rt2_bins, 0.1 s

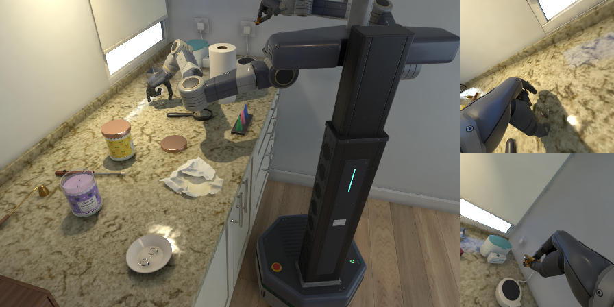R 537 214 296, 53 37 -76, 63 43 65, 0, tips 15 37 125, 18 50 125, 6 45 63, -10 43 56, -22 42 51. L 342 669 29, 0 0 -100, 9 -100 0, 49, tips 15 -4 123, 15 -93 126, 7 -43 74, -10 -40 66, -21 -39 60. Base. Camera -930 459 678, 79 -6 -61, -8 -100 -1

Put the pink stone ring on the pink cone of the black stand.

0 128 128 128 128 128 128 255 128 128 128 128 128 128 128 128 128 128 128 128 128 128 128 128 127 125 128 128 128 162 128 125 123 129 132 122 128 128 128 128 128 128 128 128 128 128 128 128
